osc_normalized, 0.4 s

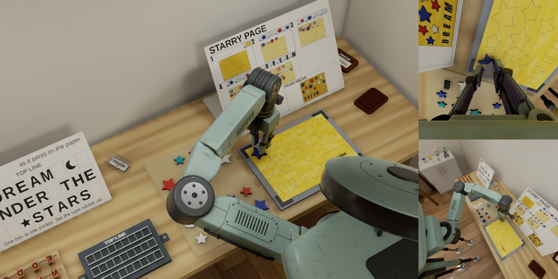R 646 -60 914, 0 1 -100, -94 -35 0, 22. Base. Camera -101 448 2147, 54 -25 -80, -48 -88 -5

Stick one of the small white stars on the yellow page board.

[0.046, -0.258, -0.099, 0.000, -0.001, 0.030, 0.73, 0.000, 0.000, 0.000]
